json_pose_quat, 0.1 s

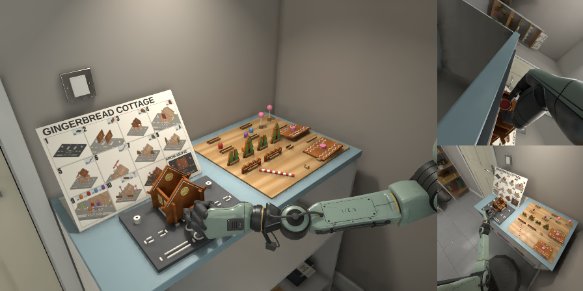R 384 508 56, 95 30 -11, -29 95 12, 16, tips 20 33 149, 20 80 150, 8 54 76, -13 52 68. Camera -253 689 631, 80 -32 -50, -39 -92 -4
{"arm": {"position": [0.384, 0.508, 0.056], "rotation": [0.652, -0.071, 0.741, 0.143], "gripper": 0.016, "thumb": [0.020, 0.033, 0.149], "index": [0.020, 0.080, 0.150], "middle": [0.008, 0.054, 0.076], "ring": [-0.013, 0.052, 0.068]}}

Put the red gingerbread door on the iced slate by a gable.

{"arm": {"position": [0.385, 0.510, 0.055], "rotation": [0.656, -0.091, 0.739, 0.120], "gripper": 0.000, "thumb": [0.021, 0.042, 0.147], "index": [0.022, 0.070, 0.147]}}
